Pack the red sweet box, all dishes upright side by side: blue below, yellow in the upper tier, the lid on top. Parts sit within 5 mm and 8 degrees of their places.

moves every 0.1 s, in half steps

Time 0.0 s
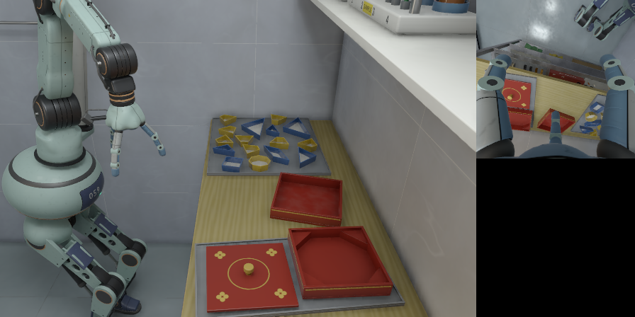C529 R432624476499600500523500597142t500418647i571541647m429541647e378533538

Rt500501500i499500500m501500500
R507506504500496500500t500512500i490494500m510494500
R519516513498492501500
R534528523498484501500t500510499i491495499m509495499
R552542534498476501500t500507499i491495499m509495499
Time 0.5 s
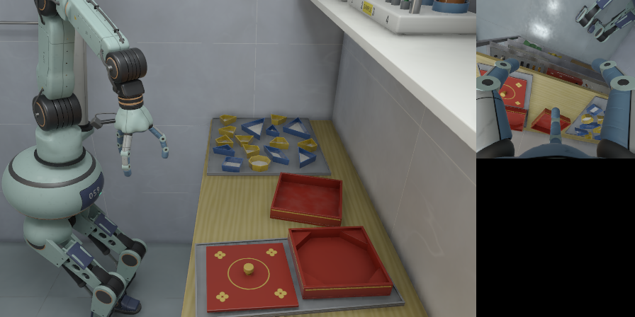C529 R437629479499600499514501599122t500431647i559534647m441534647e379534538

R560548538498474501500t500506500i490495500m510495500
R559546536498474501500t500506500i490494500m510494500
R547538530498478501500t500506500i489494500m511494500
R532526522498484501500t500507500i490494500m510494500
R518514511t500508500i490494500m510494500
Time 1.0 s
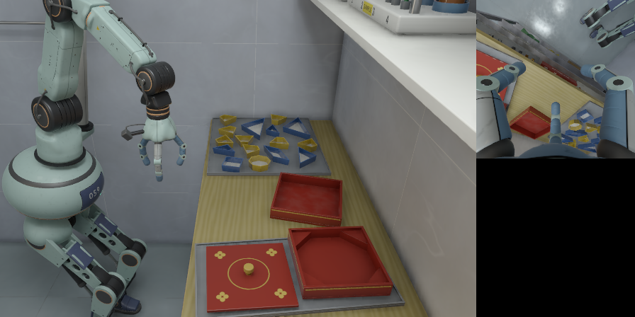C529 R450639487498600497494503600091t500441646i544526647m456526647e387537535

R507504504499496498500t500508500i490494500m510494500
Rt500509500i490494500m510494500
R498500501500500500500t500509500i490494500m510494500
Rt500511500i490494500m510494500
Rt500512500i490494500m510494500
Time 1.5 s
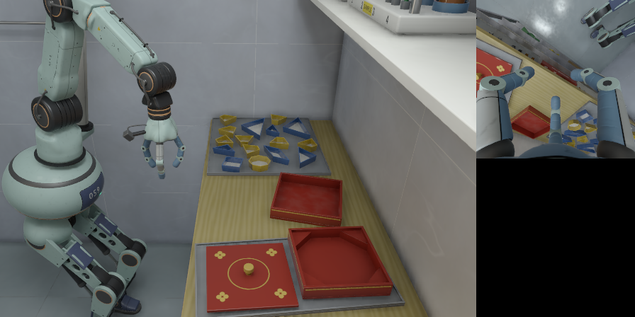C529 R450639488498600497493503600059t500456647i529517647m470517647e388537535

Rt500512500i489494500m511494500
Rt500512500i489494500m511494500
Rt500512500i495497500m505497500
Rt500512500i495497500m505497500
R500502500t500512500e503494497
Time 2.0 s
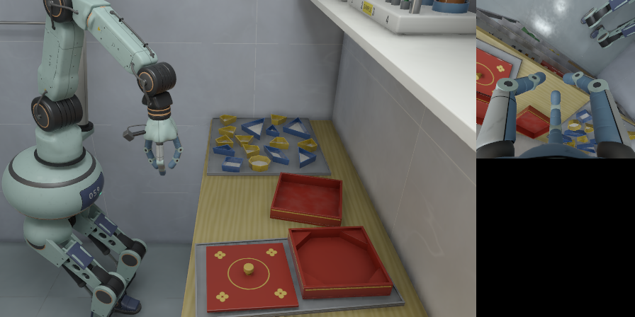C529 R450639488498600497493503600029t500475647i519511647m481511647e388537535

Rt500504498i491494496m509494496e507488496
Rt500504500i499499500m501499500e510480493
Rt500506498i492496497m508496497e512476492
R500502500t500513495i486492493m514492493e515470489
Rt500501500i499500500m501500500e517468488
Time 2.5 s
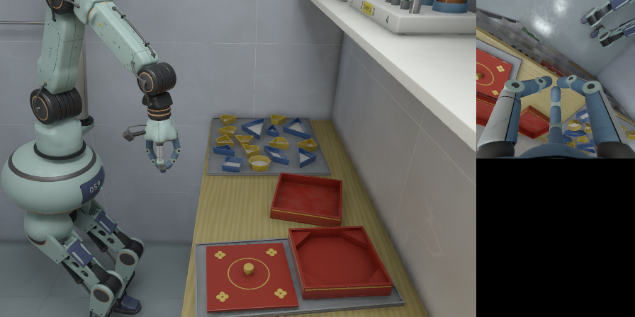C529 R450639488498600497493503600003t500488643i507504642m493504642e390531533

Rt500496502i507504503m493504503e519464486
Re521464485
Re521464485
Rt500499501e521468485
R500500500e519472486
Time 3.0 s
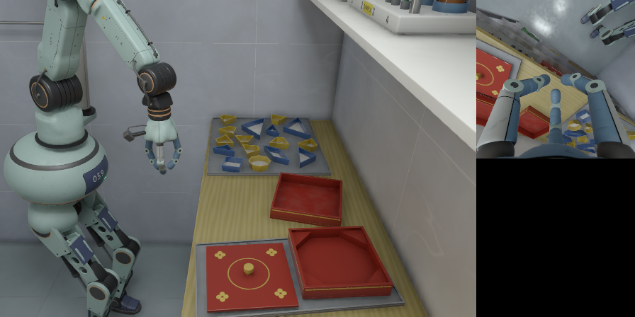C529 R450639488498600497493503600021t500481646i516509646m484509646e396522529

Re514478490
R500500500
Re503494497
hold
hold
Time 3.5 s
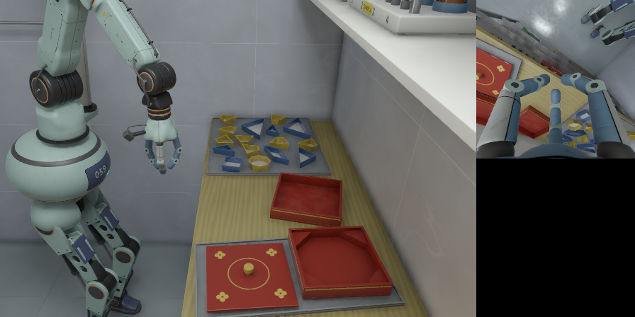C529 R450639488498600497493503600021t500481647i516509646m484509646e398518528

hold
hold
hold
B504502504
B515507515
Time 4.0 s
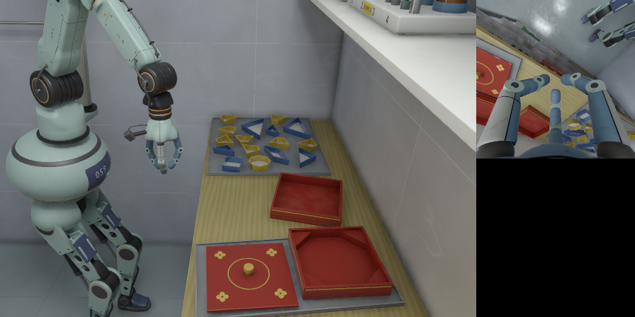C529 R451639489498600497492503600021t500481647i516509646m484509646e398519528

B529513529
B542519542
B549523549
B551524551
B547523548
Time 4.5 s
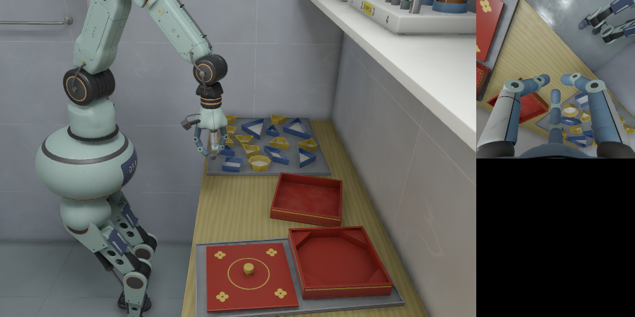C529 R487639511499600496476503597021t500481647i516509646m484509646e425519539

B539519540
B528513529
B513506514
hold
R492496496
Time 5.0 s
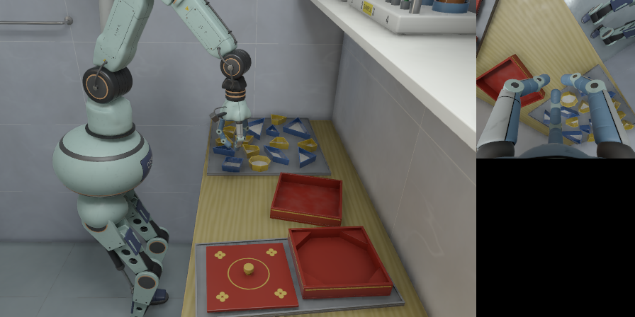C529 R499639522499600496469503595021t500481647i516509646m484509646e439519548

hold
hold
hold
hold
hold
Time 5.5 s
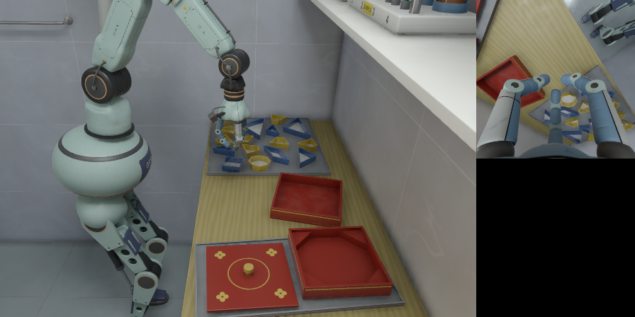C529 R499639522499600496469503595021t500481647i516509646m484509646e438519548

R515508515498490500500
R534518534498480500500
R557532557496466500500
R574540574494454500500
R582546584494448502500
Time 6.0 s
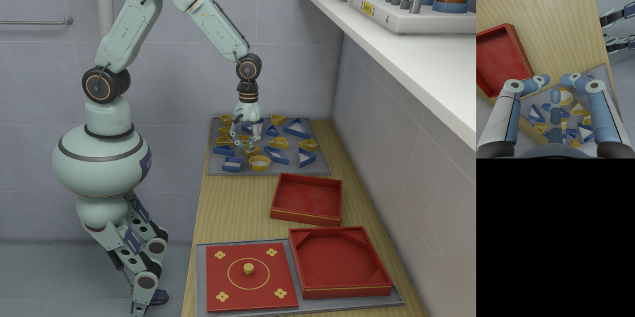C529 R513647535500600492443506582021t500481647i516509646m484509646e448524551

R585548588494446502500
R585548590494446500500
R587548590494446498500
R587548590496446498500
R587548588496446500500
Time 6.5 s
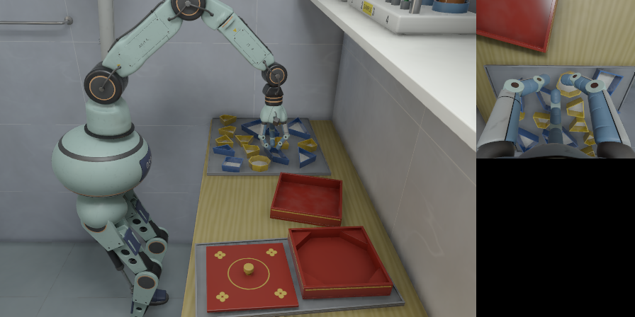C529 R536660559503599487410508543021t500481647i516509646m484509646e466539562

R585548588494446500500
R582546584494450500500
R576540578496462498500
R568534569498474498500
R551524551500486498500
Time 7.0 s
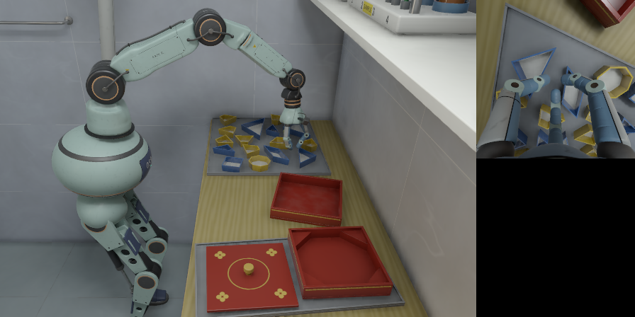C529 R556671580507599485401508508021t500481647i516509646m484509646e479560574

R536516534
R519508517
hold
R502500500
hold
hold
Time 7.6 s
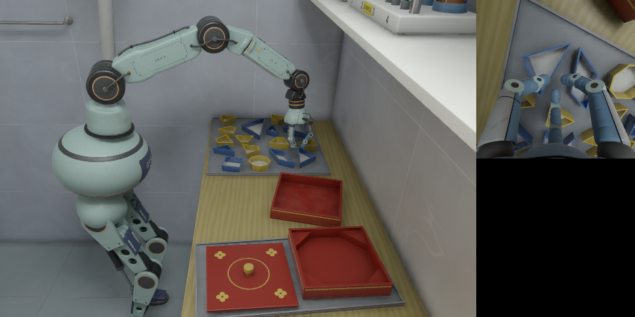C529 R560673584508599485401509508021t500481647i516509646m484509646e482567577

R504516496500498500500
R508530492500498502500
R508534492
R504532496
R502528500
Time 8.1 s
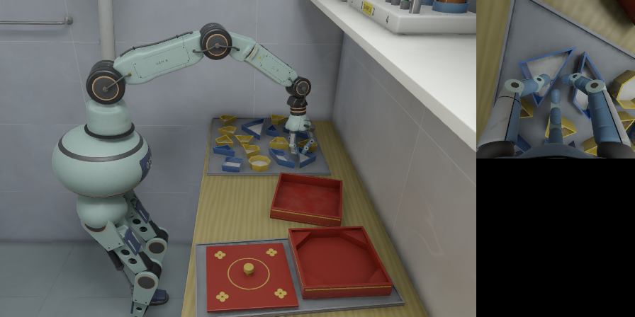C529 R561680582507599485401508507021t500481647i516509646m484509646e484572576

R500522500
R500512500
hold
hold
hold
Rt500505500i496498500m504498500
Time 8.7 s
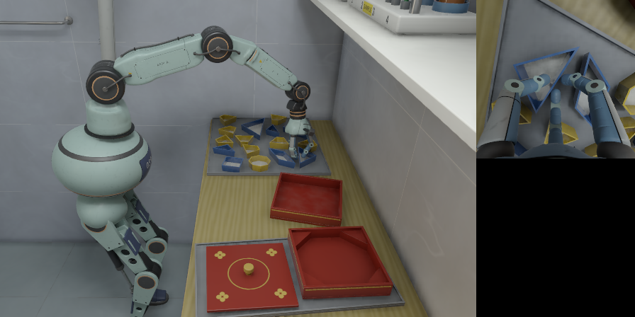C529 R561683582507599485401508507021t500481647i516509646m484509646e484574577

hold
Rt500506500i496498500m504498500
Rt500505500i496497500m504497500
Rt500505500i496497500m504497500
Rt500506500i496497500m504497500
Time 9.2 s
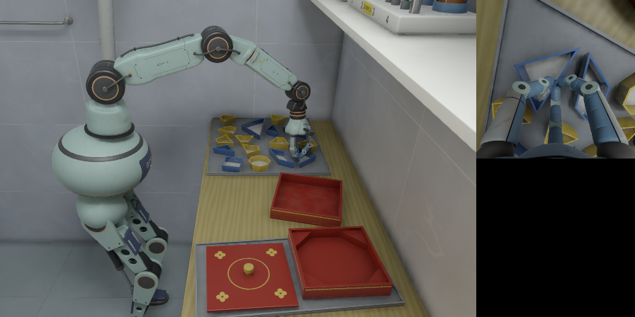C529 R561683582507599485401508507007t500489647i510506647m490506647e484574577

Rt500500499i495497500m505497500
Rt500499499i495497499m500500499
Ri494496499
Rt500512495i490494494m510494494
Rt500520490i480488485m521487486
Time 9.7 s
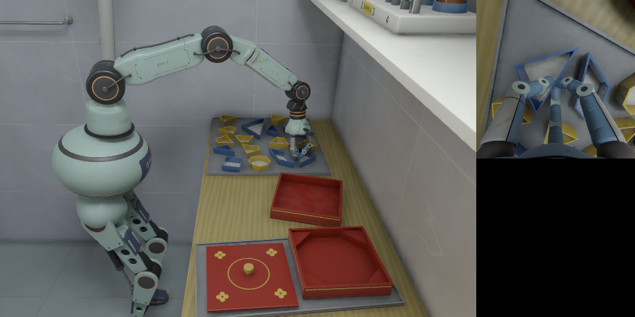C529 R561683582507599485401508507001t500490647i505504647m493505646e484574577

Rt500526485i474484476m528484478
R500488500
R500466500
R497448490498508500500
R495444472498526500500
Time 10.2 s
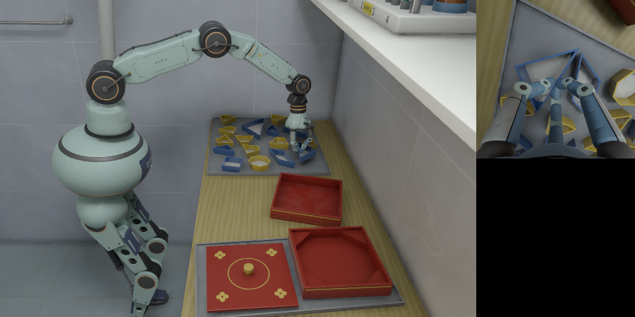C529 R561675581506599484401508511000t500491646i505504646m494504645e483570576

R491456450500546500500
R487476433500562500500
R486492423500572500500
R486498419500574500500
R484500419500576500500
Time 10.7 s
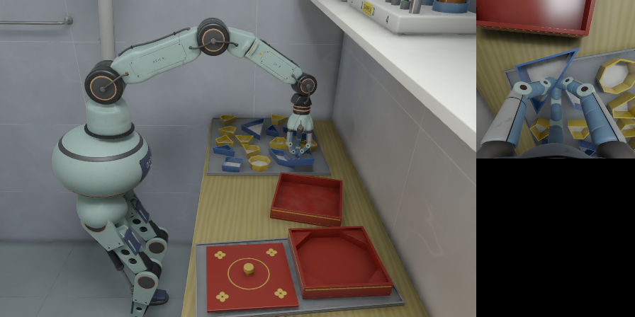C529 R557670561497599484426508567000t500491646i505504646m494504645e483566567

R484500421498574500500
R484502421498574500500
R486502419500574498500
R484502417500576500500
R484500419498574500500
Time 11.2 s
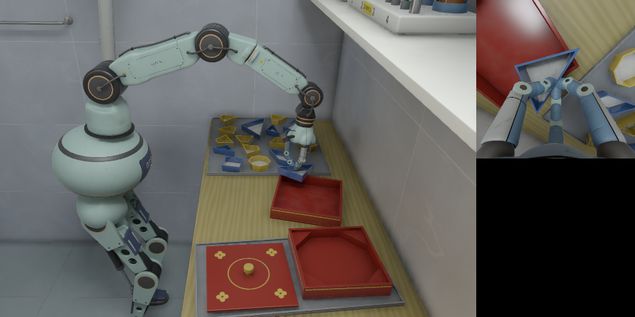C529 R552671539487599489488509599000t500491646i505504646m494504645e484568554

R486500421498574500500
R486500421498574500500
R484500419498574502500
R482502419498574502500
R484500421498574500500
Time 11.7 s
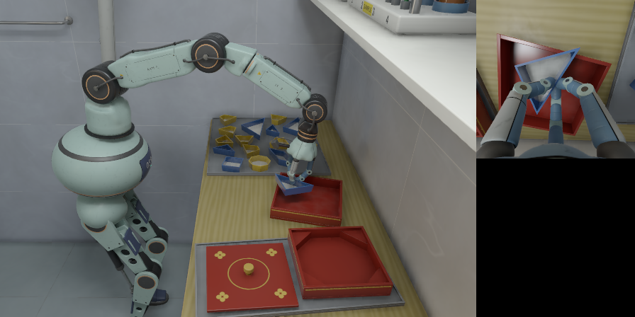C529 R548671518482598499554511583000t500491646i505504646m494504645e483572540

R484500421498572500500
R487500435500560500500
R492500452500542500500
R495500472498524500500
R497500490498510500500
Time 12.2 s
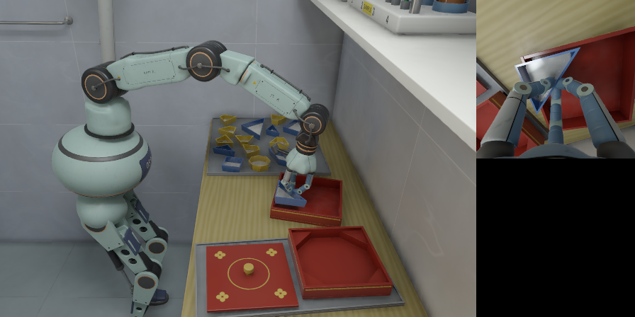C529 R545671505483598505584512553000t500491646i505504646m494504645e481575530

R500500500500502500500
hold
hold
R498512502498502502500
R498524504
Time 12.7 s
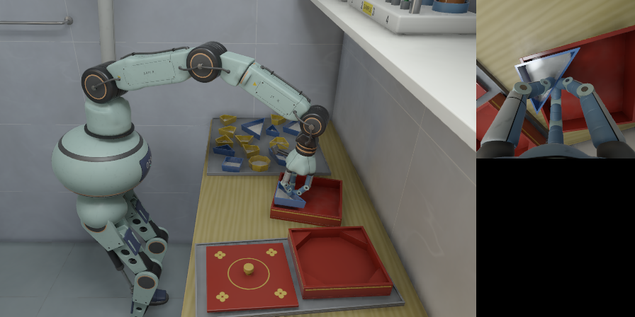C529 R545673505482598505584513552000t500491646i505504646m494504645e481576530

R500530504498502502500
R500528500
R500530500
R502528500
R500526500
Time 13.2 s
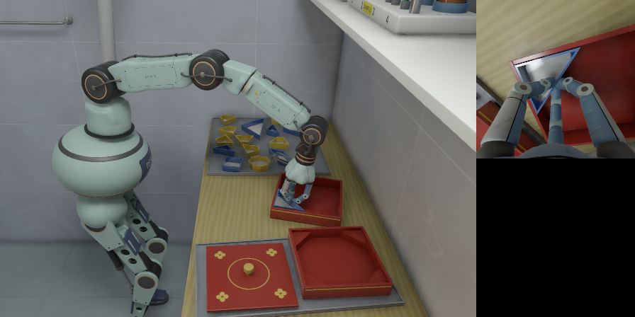C529 R545681505481598505584514552000t500491646i505504646m494504645e483581530

R500522500
R500514500
hold
hold
R500500500
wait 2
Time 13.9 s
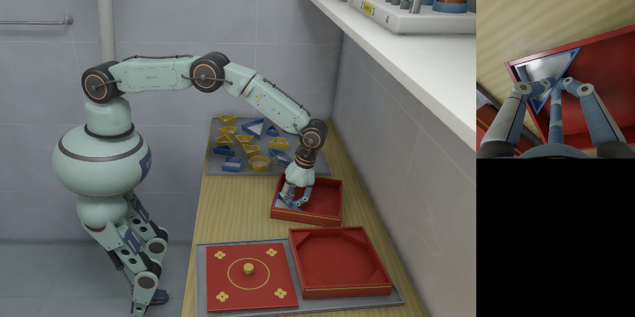C529 R545683505481598505584514552000t500491646i505504646m494504645e483583530

hold
R500502500t500514492i484490488m516490489
R500504500t500503499i497498499m503498499
Rt500498500i501501500m499501500
Rt500496500i504502500m496502500
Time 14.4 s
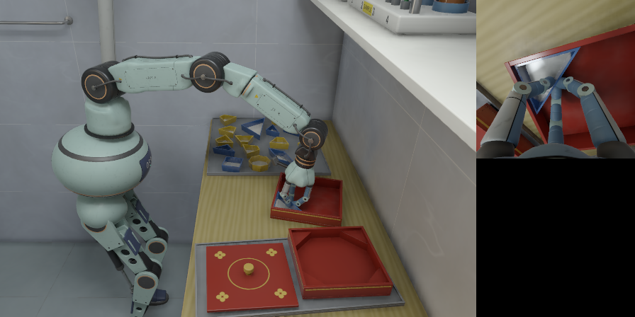C529 R545683505481598505584514552002t500490647i506505647m494505646e483583530

R498506500t500493499i509504499m492503499
Rt500491500i509504500m492503501
Rt500494500
Rt500498500
R500490500i501500500
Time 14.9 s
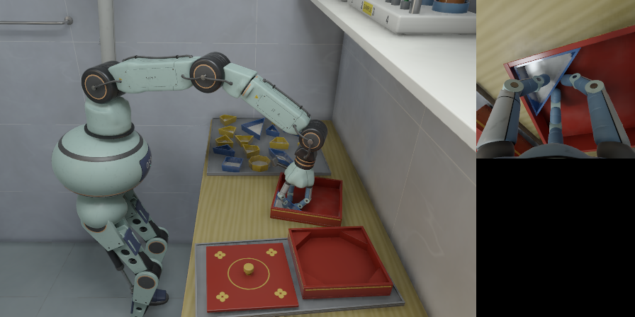C529 R545684505481598505584514552020t500481646i515510647m485509646e483583530

R500468500
R501446510m499500500
R502434536500502498500
R506440570498506498500
R507466600496510496500
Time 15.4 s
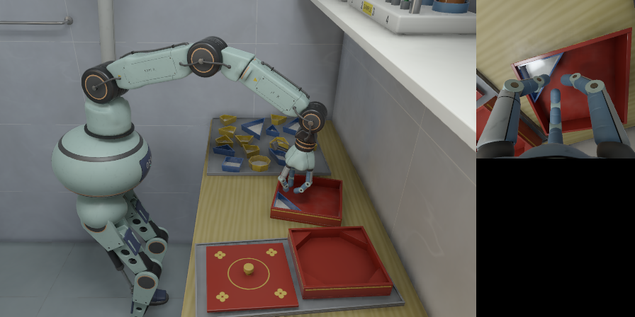C529 R545671513483598504586513550021t500481646i516509647m484509647e481571535

R510488624494510494500
R511498632496510494500
R511500630496512496500
R511500630496512494500
R509500628496510494500
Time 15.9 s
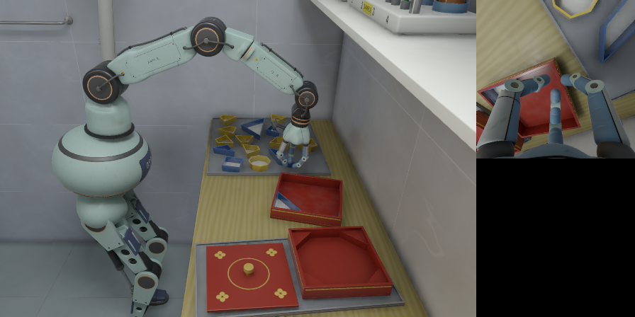C529 R549669547488599500591511540021t500481646i516509647m484509647e481562554

R509500628496510494500
R510508618496510496500
R509516606498508496500
R507520588
R505520564
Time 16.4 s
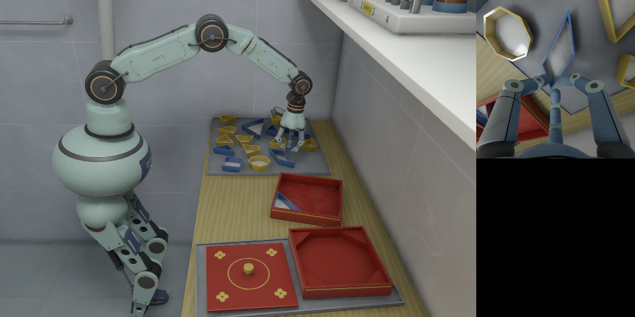C529 R551672577492600497594509533021t500481646i516509647m484509647e482564570

R504518538
R503508518
R500502504
hold
hold
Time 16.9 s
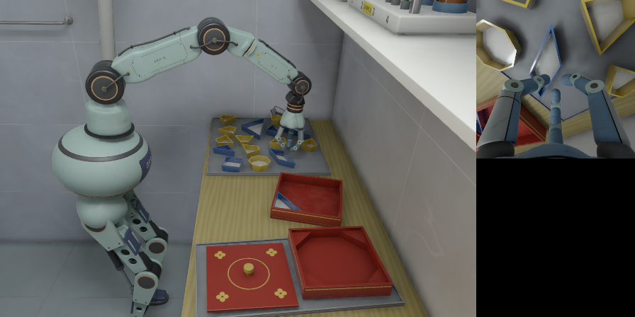C529 R551674583492600497594509533021t500481646i516509647m484509647e482567573

R500514500i501500500m499501500
R498526500500500502500
R498530500
R500526500
R500524500
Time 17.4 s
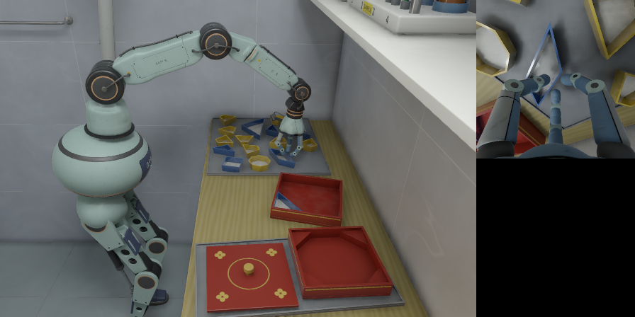C529 R551681583491600498594510533022t500481646i516509647m483510647e484571573

R500520500
hold
R500504500
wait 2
Rt500504500i496498500m504497500
hold
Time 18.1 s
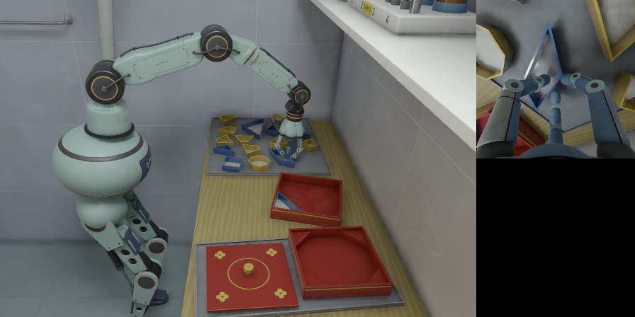C529 R551683583491600498594509533021t500482646i516509647m484509647e484572573

Rt500504500i496498500m504497500
Rt500504500i496497500m505498500
Rt500504500i496497500m505498500
Rt500504500i495497500m505498500
Rt500505500i495497500m505497500
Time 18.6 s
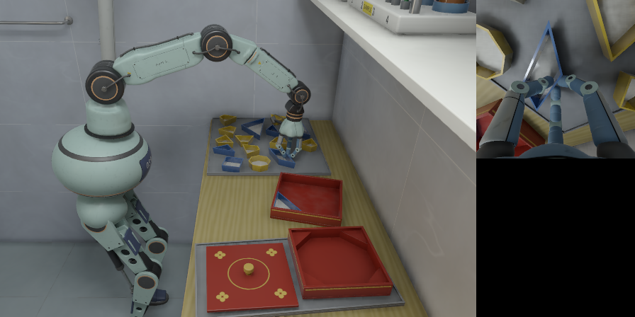C529 R551683583491600498594509533007t500488647i510506647m491506647e484572573

Rt500499500i499500500m505497500
Rt500501499i498499499
Rt500510495i488493492m511493492
Rt500519490i478487484m520487483
Rt500524485i472484476m526484475
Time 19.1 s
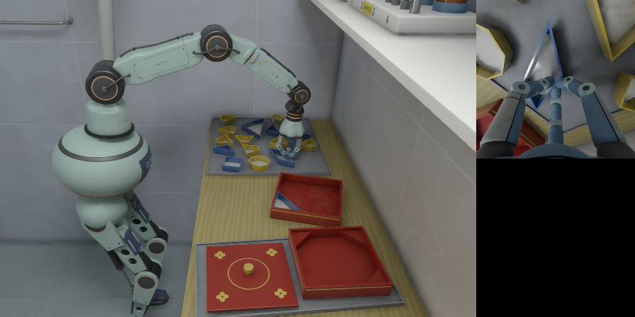C529 R551683583491600498594509533001t500490646i507504646m494504647e484572573

R500496500i474484478m526484477
R500478500
R500458496t500522486
R499446480498504500500
R498444456498512502500
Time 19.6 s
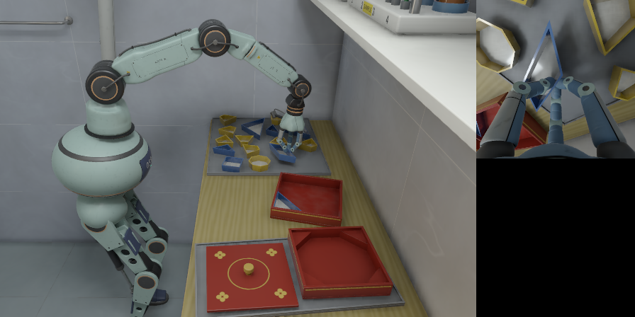C529 R551675581491600497594509532000t500491646i506504645m495504646e483567572

R496462424500522502500
R497484396500528502500
R496498384500532502500
R496500378500534502500
R496502378498532502500
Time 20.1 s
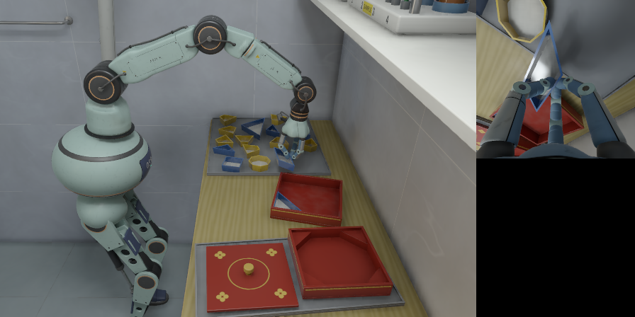C529 R550670554489599500599511506000t500491646i506504645m495504646e482563557

R496502378498532502500
R496502388500532500500
R497502398500528500500
R498500426498520502500
R498500452498514502500
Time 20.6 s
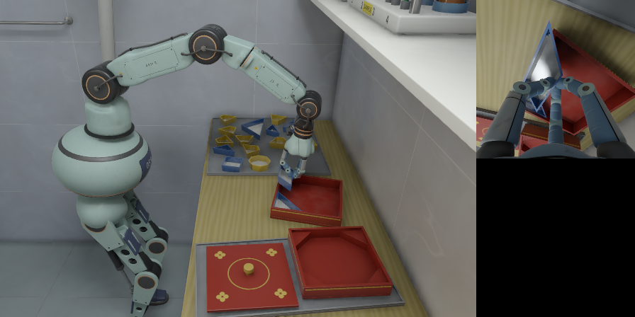C529 R549671526488599503597512480000t500491646i506504645m495504646e481567542

R499500478
hold
hold
hold
R504512502500502498500
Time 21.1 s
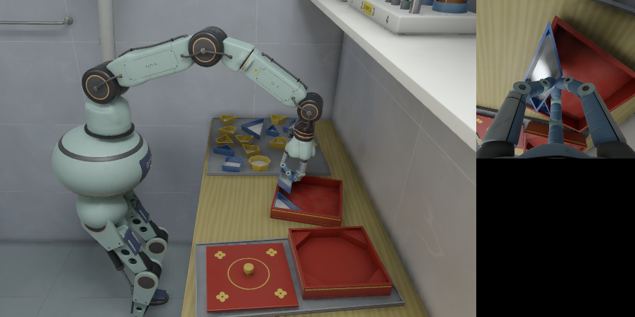C529 R549671523488599503597512477000t500491646i506504645m495504646e481567541

R506524502
R504530502500500498500
R502530500
R500530500
R500528500
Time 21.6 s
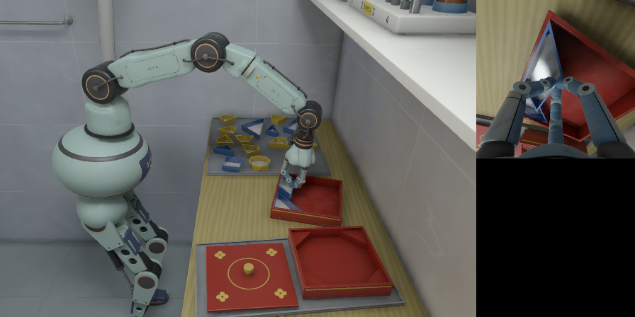C529 R550678523490599503597511477000t500491646i506504645m495504646e483572540

R500528500
R500524500
R500514500
hold
hold
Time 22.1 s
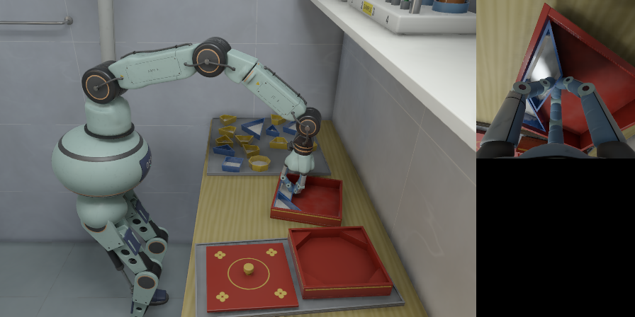C529 R550683523490599503597511477000t500491646i506504645m495504646e484575540

Rt500511494i486491491m514491491
Rt500499500i499500500m501500500
Rt500498500i502501500m498501500
Rt500496500i503502500m497502500
Rt500492500i507504500m492504500
Rt500491500i507503500m492504500
Rt500496500i506503500m493503500
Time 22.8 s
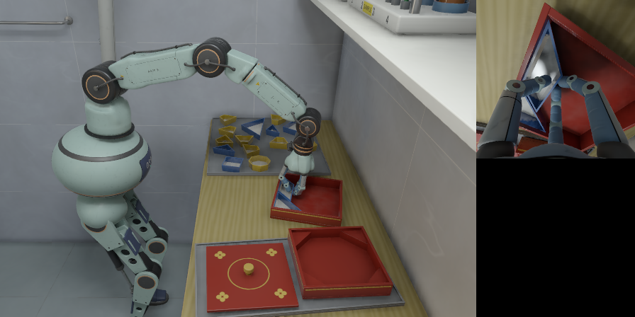C529 R550683523490599503597511477015t500482646i512508646m488508646e484575540

hold
R500488500i502501500
R500466500i502500501
R499446512i501500501
R496436534502498500500
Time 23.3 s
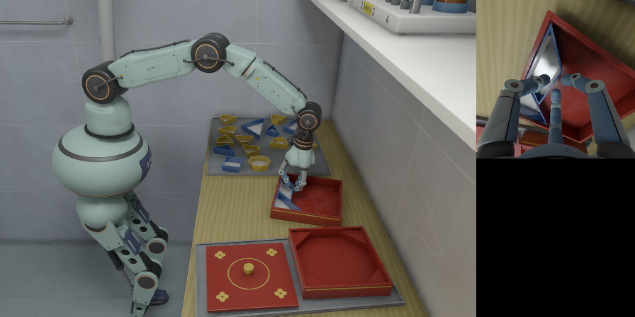C529 R550677524490599503597511477021t500481646i516509647m485509646e483570541

R493444566504496500500
R489470597504496500500
R486490615504494498500
R486498621506494498500
R486500621506494500500
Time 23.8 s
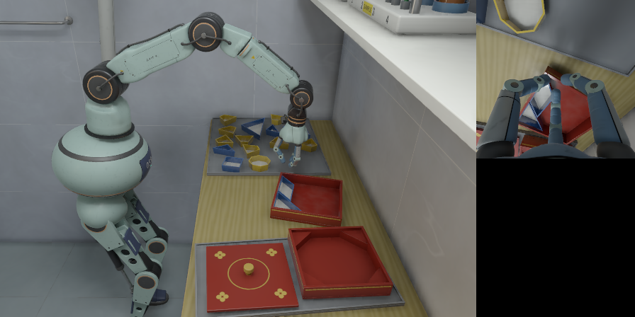C529 R547669550491599506598510481021t500481646i516509647m485509646e479559553

R488500621506494500500
R486500623506494498500
R486500621506494498500
R486500621506494498500
R486500621506494500500
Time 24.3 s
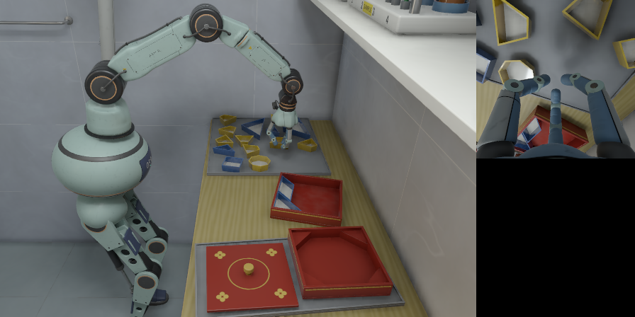C529 R543669584493599509599509488021t500481646i516509647m485509646e477556569

R486500621506494500500
R486500623506494498500
R486502619506494498500
R488504613506496498500
R489508605504496500500
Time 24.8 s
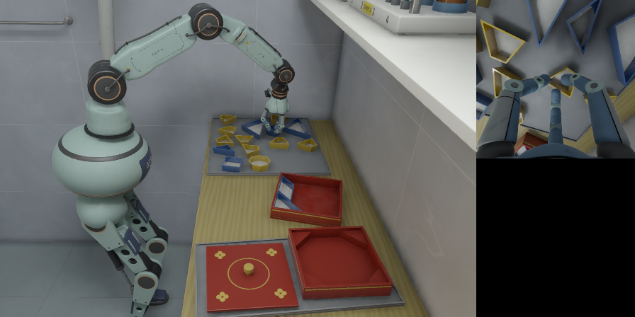C529 R540670616493599513599508493021t500481646i516509647m485509646e476558584

R491516595504496500500
R492522577
R493520552
R496514530
R499506512
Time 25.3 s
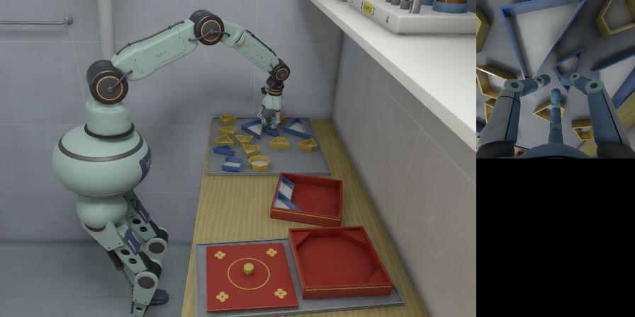C529 R538674634493599514600508495021t500481646i516509647m485509646e475565594

hold
R500500500
hold
R502508500500498500500i501500500m499500500
R502520498500494500500
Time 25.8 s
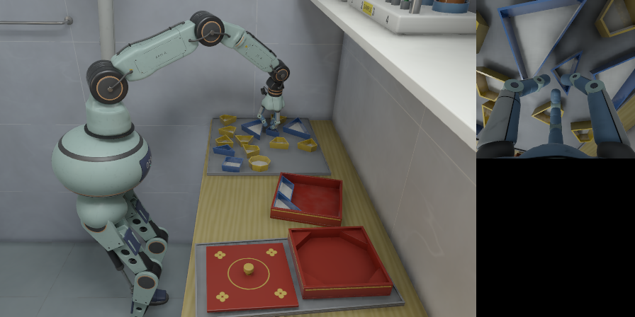C529 R538675635493599515600508496021t500481646i516509647m484509646e476565594

R502528498500494500500
R502528498500496500500
R502524500
R502522500
R500516500
